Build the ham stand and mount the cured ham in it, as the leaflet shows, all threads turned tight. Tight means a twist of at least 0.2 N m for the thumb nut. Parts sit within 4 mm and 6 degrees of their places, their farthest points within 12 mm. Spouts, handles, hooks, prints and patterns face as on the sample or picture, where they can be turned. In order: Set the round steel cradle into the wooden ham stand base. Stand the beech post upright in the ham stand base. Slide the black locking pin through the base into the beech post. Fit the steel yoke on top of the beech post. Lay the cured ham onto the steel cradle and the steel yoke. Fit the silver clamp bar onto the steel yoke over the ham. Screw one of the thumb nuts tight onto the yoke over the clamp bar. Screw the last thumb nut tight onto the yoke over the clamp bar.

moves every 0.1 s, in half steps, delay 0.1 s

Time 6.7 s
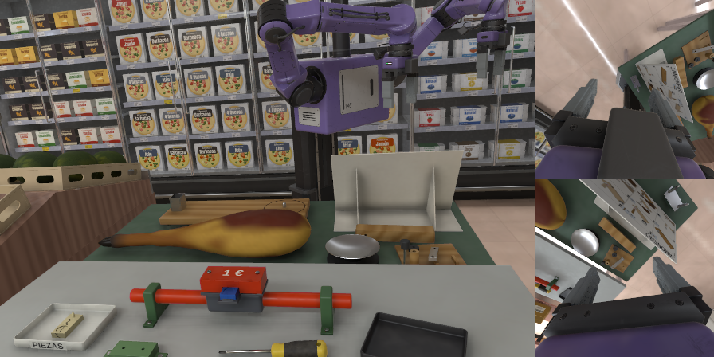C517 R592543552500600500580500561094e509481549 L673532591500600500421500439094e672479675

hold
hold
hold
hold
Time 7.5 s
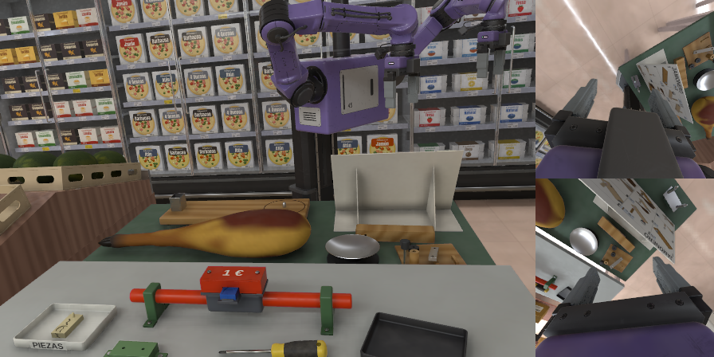C517 R593543552500600500580500561094e509481548 L674532591500600500421500438094e671479675

R499514491481532505500
R500516489476538505500
R500518489476540505500
R499520487477540503500
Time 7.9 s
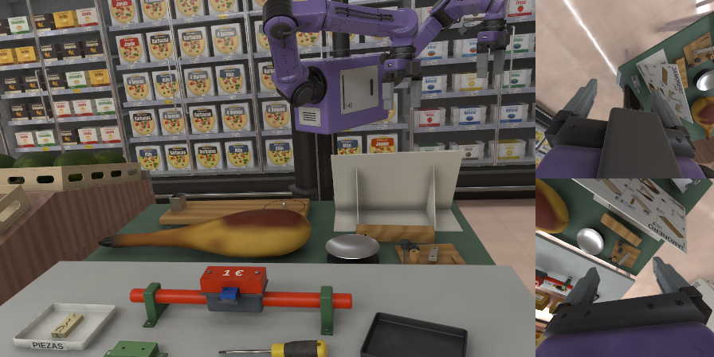C517 R593545551496599489589508545094e512478550 L673532591500600500421500438094e671479675

R497518486478540501500
R498518484477540499500
R496518483477540499500
R496518483477540497500
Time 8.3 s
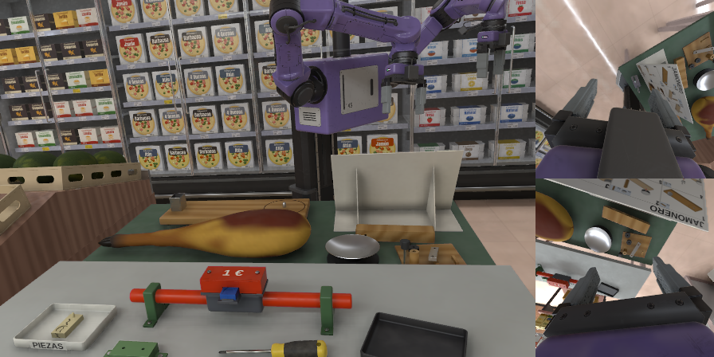C517 R592549548490597477597515520094e517475553 L673532591500600500421500438094e671479675

R496518483478540495500
R497518481478540495500
R495520481479542493500
R495520481479542493500
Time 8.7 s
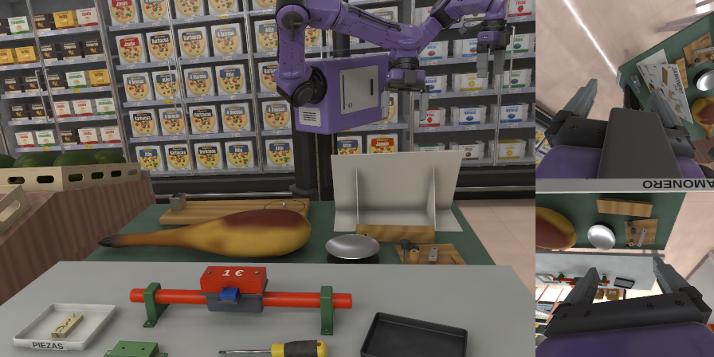C517 R592553545484593466599513489094e523473555 L673532591500600500421500438094e671479675

R495520481479540493500
R495522481479540493500
R495522481480540491500
R493524480480540491500
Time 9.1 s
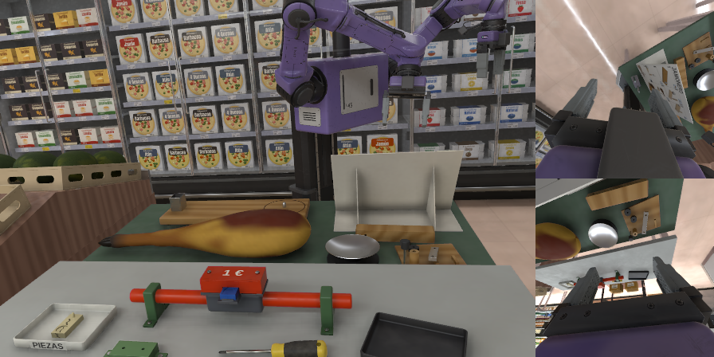C517 R591556542479589459594507466094e526473555 L673532591500600500421500438094e671479675

R493524480480540491500
R492524479478540491500
R493526482479540489460
R493526480479540489460
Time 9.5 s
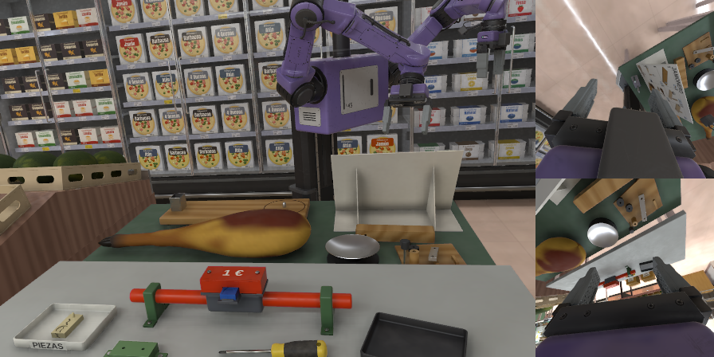C517 R590561537472584454581494441094e533474555 L673532591500600500421500438094e671479675

R493528482481540490460
R492528479479540489466e532508501
R491530481479540489500
R491532481479540489500
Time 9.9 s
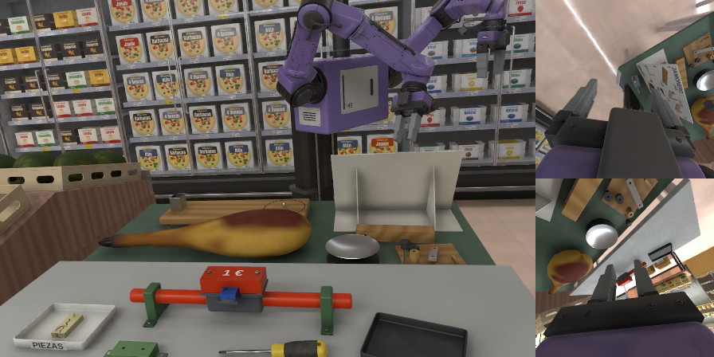C517 R589565534466581451565482426024e537475555 L673532591500600500421500438094e671479675

R490532483481540490500
R490534483481540490500
R490534483478540491500
R490536483478540491500
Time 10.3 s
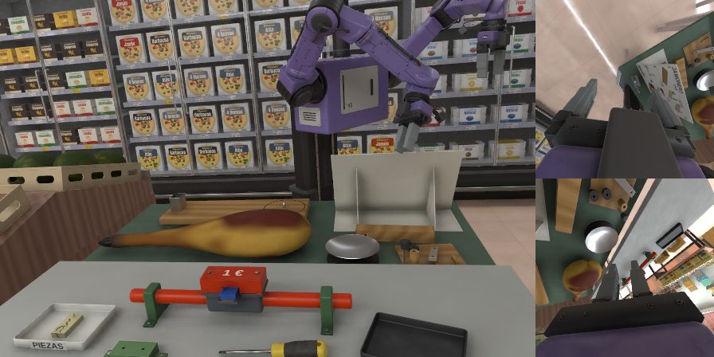C517 R587572530458576451540467415024e544479553 L673532591500600500421500438094e671479675

R490538483478540491500
R492538483478540491500
R489540485478540491500
R488542486477538492500
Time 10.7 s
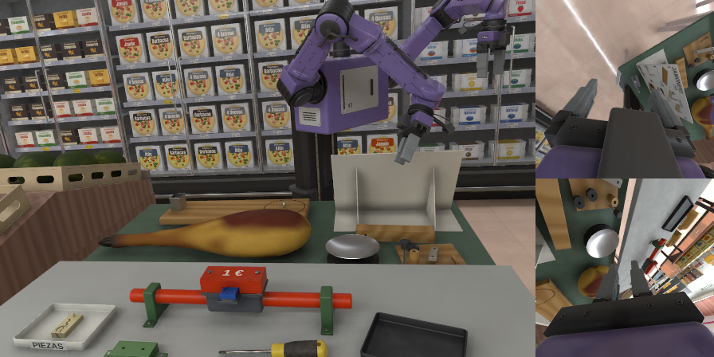C517 R585578528451573452518454413024e549483552 L673532591500600500421500438094e671479675

R488544486477538492500
R488546486477540492500
R488548488476540494500
R488550488478540495500
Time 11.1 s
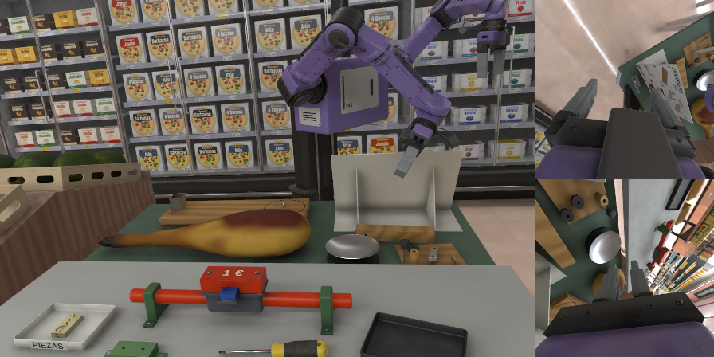C517 R583586525443568455495442419024e554490549 L673532591500600500421500438094e671479675

R487552490477538497500
R487552490476538496500
R486554492475538498500
R486556492475540498500
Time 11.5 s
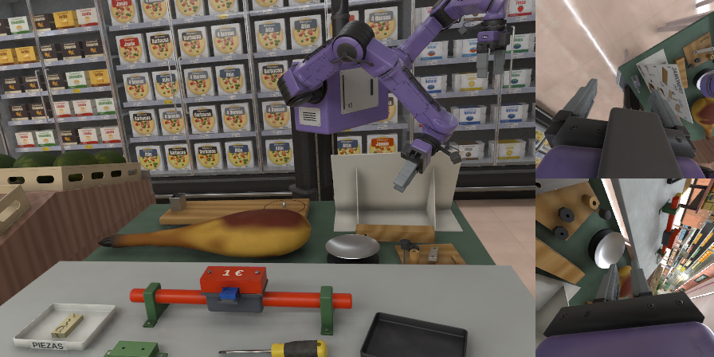C517 R581596523433563461472430434024e561502546 L673532591500600500421500438094e671479675

R487560495475538498500
R486562496474538500500
R486564496475538502500
R486566498474538504500
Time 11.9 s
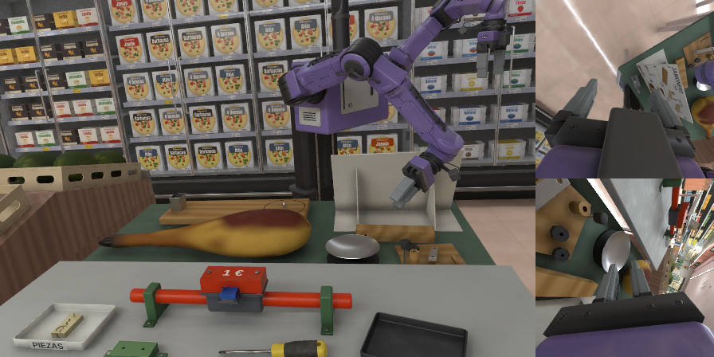C517 R578606522425559468459422452024e564511545 L673532591500600500421500438094e671479675

R486568498474538504500
R485570500473536506500
R486568503475534507500
R488558502480528507500
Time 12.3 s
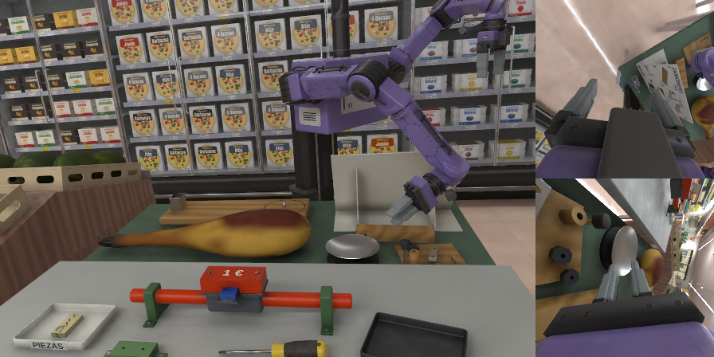C517 R576619522416551480453414479024e570530547 L673532591500600500421500438094e671479675

R491542501485520505500
R496524500
R497510501496504500500
hold
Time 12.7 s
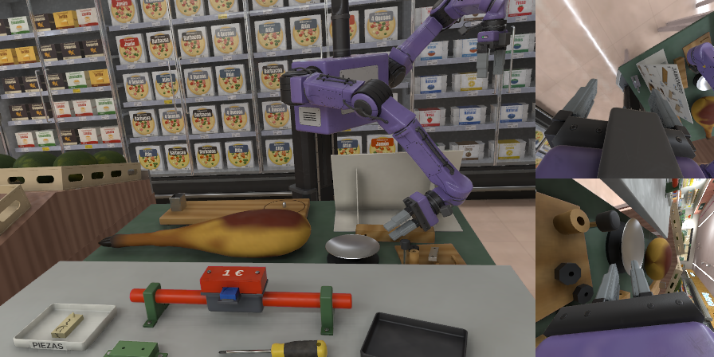C517 R574626522413547486454412492024e571537548 L674532591500600500421500438094e671479675

hold
hold
hold
R491506501
R480512500
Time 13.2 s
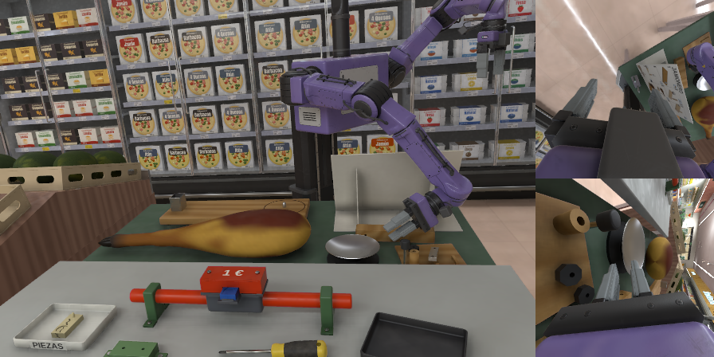C517 R574627522413547486454412493024e570537548 L674532591500600500421500438094e671479675

R463522500
R451528497501498498500
R446530494
R451526492
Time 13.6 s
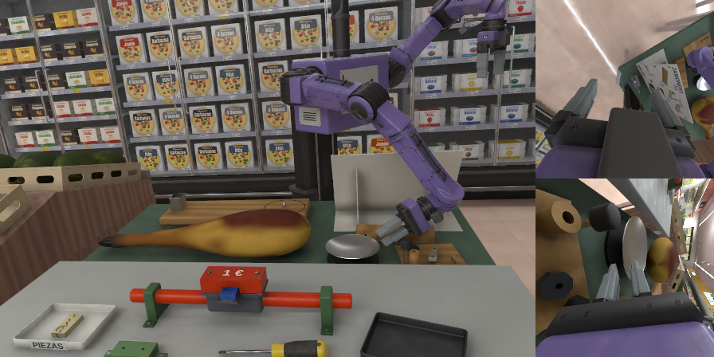C517 R566631521413547485453412492024e566538545 L673532591500600500421500438094e671479675

R463520495
R476514496
hold
hold
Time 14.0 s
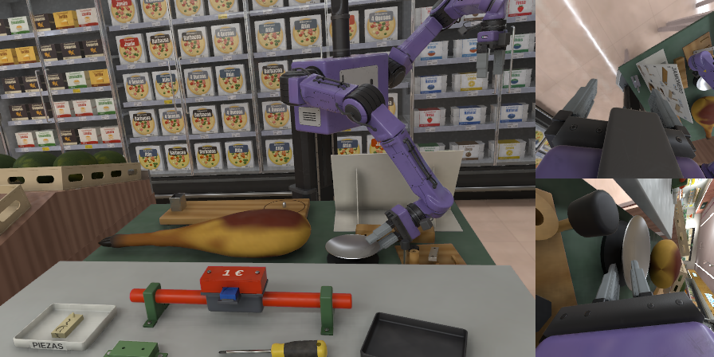C517 R561634520413547485453412492024e564539543 L673532591500600500421500438094e671479675

R498500499
R498500499500500500476
hold
hold
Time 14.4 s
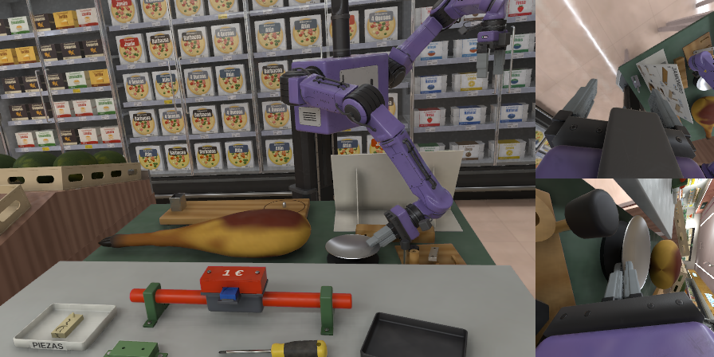C517 R561634520413547485453412492004e564539543 L673532591500600500421500438094e671479675

hold
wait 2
R500490500
R500476500
R500450500
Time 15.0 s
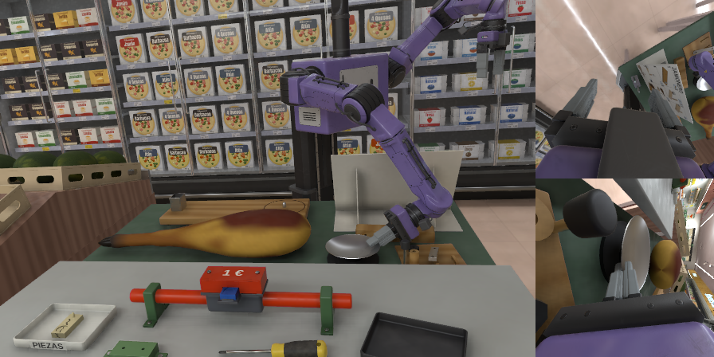C517 R561633520414548485452412492004e563537542 L674532591500600500421500438094e671479675

R499430502
R494412508498508504500
R487404516500516504500
R474396526500526504500e470416489
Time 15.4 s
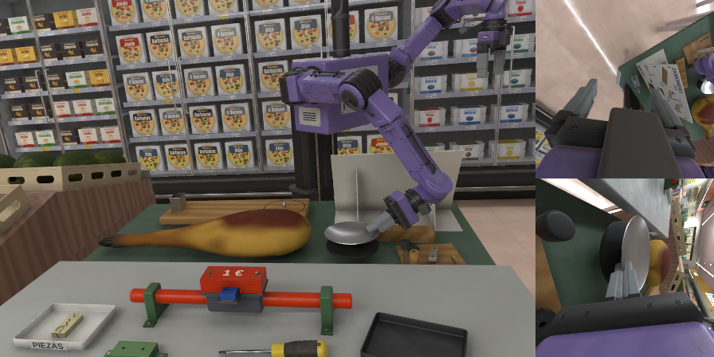C517 R560622521413548487452412493004e561528540 L673532591500600500421500438094e671479675

R458394537501536503500e453412487
R445400548499544502500e437418484
R433412561501546503500e422426484
R425426570500546504500
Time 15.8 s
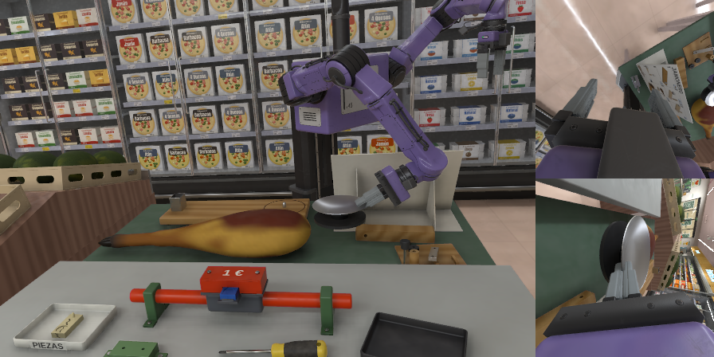C517 R553604527413549507452413503004e553513538 L674532591500600500421500438094e671479675

R417440578500546504500
R412456584500548504500
R409468592501548503500
R408482598503548503500
